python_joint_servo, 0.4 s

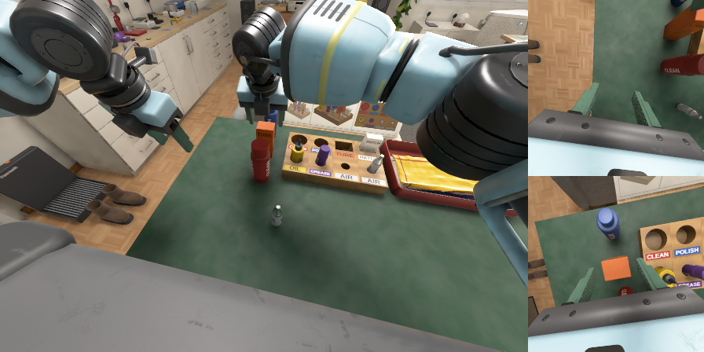R joints 131 -9 -97 58 -93 81 -116, 610 98 128, 34 1 -94, 5 -100 1, 71. L joints 139 64 -93 127 95 -89 55, 444 269 159, 26 -4 -97, -14 -99 0, 60. Torso joints 383. Base. Head 12 52. Camera 196 16 418, 60 13 -79, 21 -98 0
right.servo_j([2.289, -0.151, -1.688, 1.011, -1.627, 1.408, -2.021])
right.gripper.move(0.071)
left.servo_j([2.431, 1.113, -1.615, 2.213, 1.650, -1.547, 0.961])
left.gripper.move(0.060)
torso.move(0.383)
base.move(0.000, 0.000, 0.000)
head.move(0.211, 0.909)

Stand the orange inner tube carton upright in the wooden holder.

right.servo_j([2.255, -0.159, -1.709, 1.003, -1.648, 1.381, -2.004])
right.gripper.move(0.068)
